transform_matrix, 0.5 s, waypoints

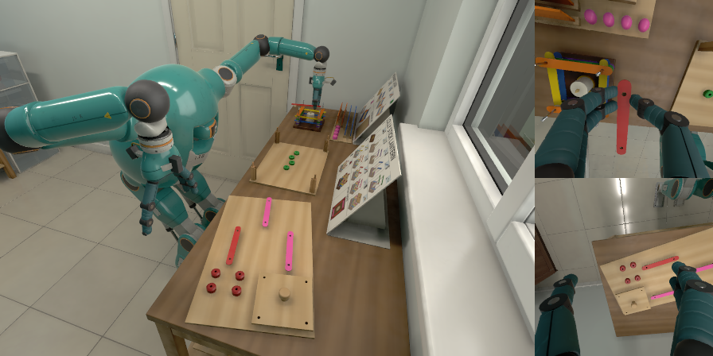R 365 -471 251, 0 0 -100, 0 100 0, 126, tips 0 -75 146, 12 74 147, -12 74 147. L 441 529 154, 1 0 -100, 15 -99 1, 14, tips 0 16 145, 12 -15 147, -12 -15 146. Base. Camera 735 -842 666, -30 76 -57, 92 38 3
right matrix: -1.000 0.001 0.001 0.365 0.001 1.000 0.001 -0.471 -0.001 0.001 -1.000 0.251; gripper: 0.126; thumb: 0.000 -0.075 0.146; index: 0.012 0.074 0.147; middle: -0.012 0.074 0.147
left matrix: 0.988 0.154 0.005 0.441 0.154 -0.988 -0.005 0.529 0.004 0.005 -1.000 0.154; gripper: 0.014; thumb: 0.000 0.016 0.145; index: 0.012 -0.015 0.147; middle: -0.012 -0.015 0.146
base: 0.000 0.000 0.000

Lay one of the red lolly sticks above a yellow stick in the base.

right matrix: -1.000 0.001 0.000 0.365 0.001 1.000 0.000 -0.471 0.000 0.000 -1.000 0.251
left matrix: 0.997 0.073 0.005 0.435 0.073 -0.997 0.002 0.556 0.005 -0.001 -1.000 0.143; gripper: 0.000; thumb: 0.000 0.008 0.142; index: 0.012 -0.008 0.144; middle: -0.012 -0.010 0.145
